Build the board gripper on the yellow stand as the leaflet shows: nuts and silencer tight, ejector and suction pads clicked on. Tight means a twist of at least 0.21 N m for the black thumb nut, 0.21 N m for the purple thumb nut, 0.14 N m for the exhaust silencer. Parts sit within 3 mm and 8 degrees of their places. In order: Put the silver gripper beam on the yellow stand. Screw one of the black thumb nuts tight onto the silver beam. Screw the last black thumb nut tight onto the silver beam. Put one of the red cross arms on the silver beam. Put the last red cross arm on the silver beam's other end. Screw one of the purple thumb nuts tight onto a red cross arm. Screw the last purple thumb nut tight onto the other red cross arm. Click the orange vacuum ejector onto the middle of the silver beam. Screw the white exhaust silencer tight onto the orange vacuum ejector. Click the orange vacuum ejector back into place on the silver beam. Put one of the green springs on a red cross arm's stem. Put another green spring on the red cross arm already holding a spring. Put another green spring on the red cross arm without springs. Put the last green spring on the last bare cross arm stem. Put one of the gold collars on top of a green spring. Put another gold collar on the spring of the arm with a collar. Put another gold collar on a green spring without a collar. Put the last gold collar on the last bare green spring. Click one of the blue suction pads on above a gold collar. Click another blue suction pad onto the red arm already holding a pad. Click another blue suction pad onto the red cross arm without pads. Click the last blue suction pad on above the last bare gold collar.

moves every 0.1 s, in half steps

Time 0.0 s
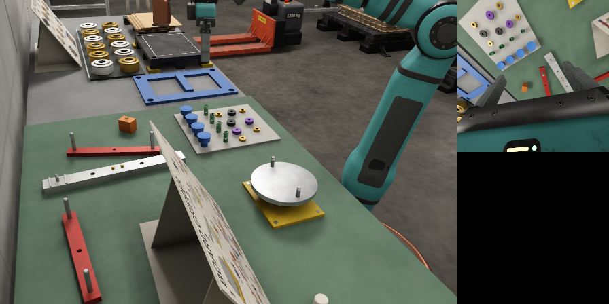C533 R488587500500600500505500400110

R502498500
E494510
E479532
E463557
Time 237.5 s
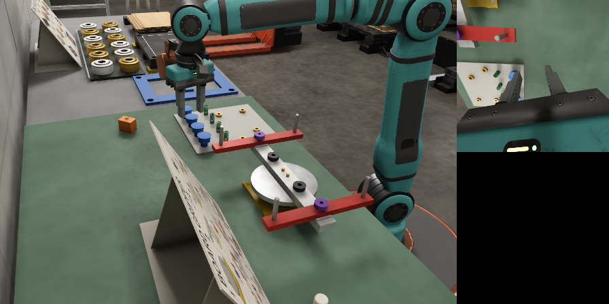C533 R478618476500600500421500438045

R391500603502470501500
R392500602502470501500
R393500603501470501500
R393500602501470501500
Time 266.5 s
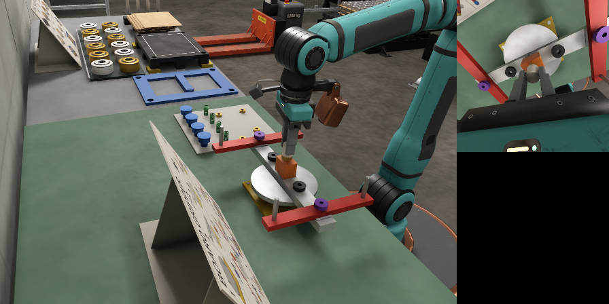C533 R539623442501600500484500599023

R499502504
R499508504
R500512502
R500516502
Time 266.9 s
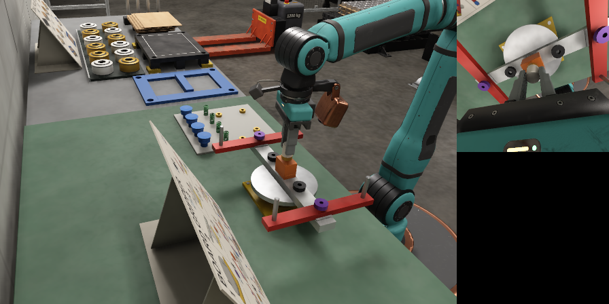C533 R539624442500600499484501599023

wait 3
R500510502
R500506502
R500500502
R500496502
hold
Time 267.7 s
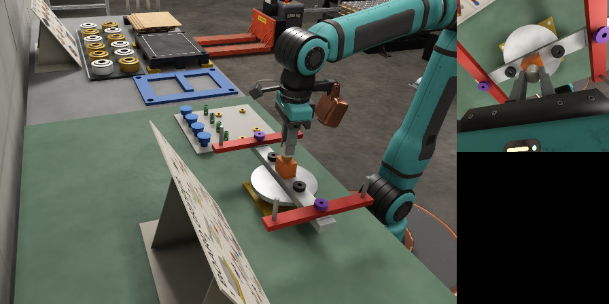C533 R539624442501600500484501599023

hold
hold
R500500502
R500502502
R500504502
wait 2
R502504502502546502500
R502504502502590500500
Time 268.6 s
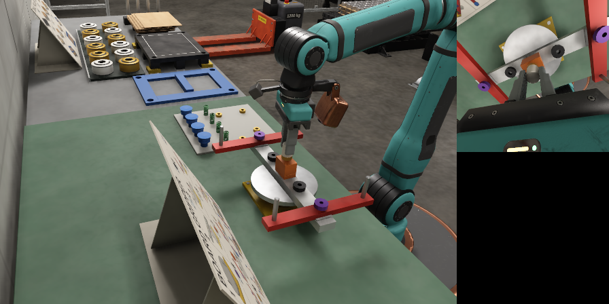C533 R539624442501600500488501599023

R502504504502626500500
R502504504500640500500
R503504504500644500500
R501504502501646502500
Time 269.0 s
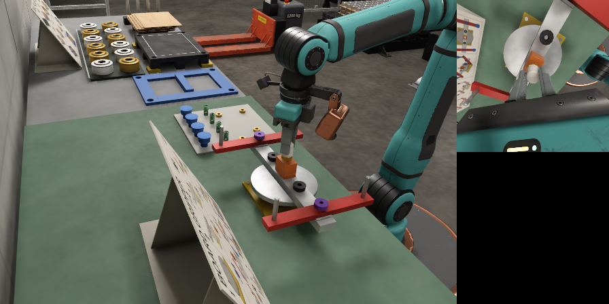C533 R539624443501600500557500582023

R501504502501646502500
R501504501500648503500
R502504501499648502500
R502504501499648502500
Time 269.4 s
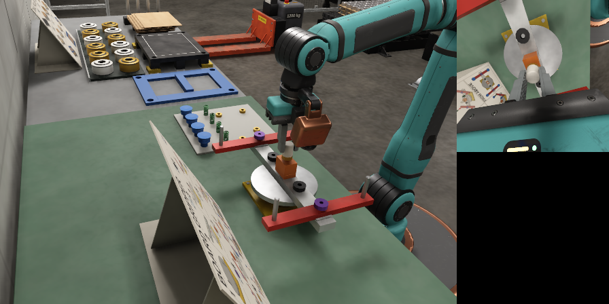C533 R539624443501600501599499515023

R502502500500648502500
R502502500500646504500
R502502500501646504500
R500502500500646504500
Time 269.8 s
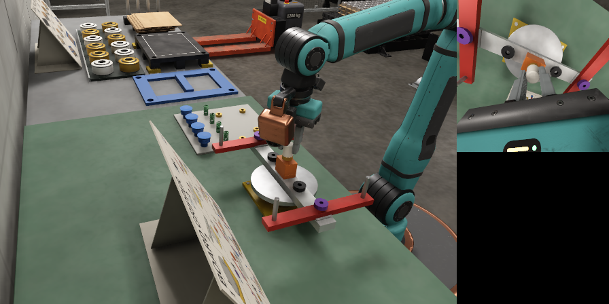C533 R540624443501600500579499439023

R499502498500648503500
R498502499500648503500
R500502500501648503500
R500502500501646503500
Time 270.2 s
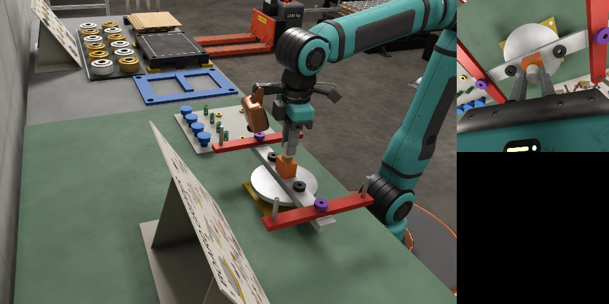C533 R540624443501600500510499401023

R500502500502646502500
R500502500502646502500
R497502499501648502500
R497502499501648502500
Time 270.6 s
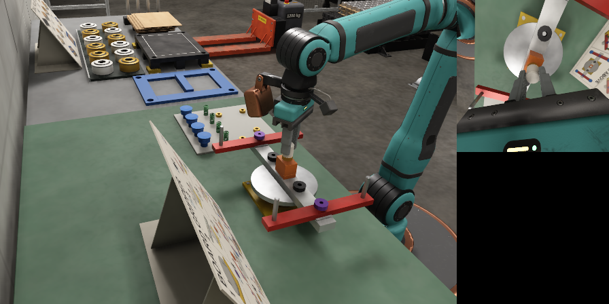C533 R540624442500600500435500424023

R497502500500648500500
R497502500499648502500
R497502501499646502500
R498502500500646502500
